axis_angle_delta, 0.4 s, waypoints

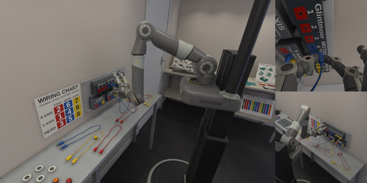R 639 -71 1097, 79 -61 -3, -9 -17 98, 6, tips 0 -16 175, 30 95 176, 0 13 177, -30 96 176. Base. Camera 250 907 1523, 19 -89 -41, -97 -23 6

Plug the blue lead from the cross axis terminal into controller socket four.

position: 2.2 -3.8 -3.4; rotation: -0.98 0.13 -0.13 13.4; gripper: 0.0; thumb: 0.0 2.8 -1.5; index: 0.0 0.0 0.0; middle: 0.0 -4.3 -2.8; ring: 0.0 0.0 0.0
base: 0.0 0.0 0.0
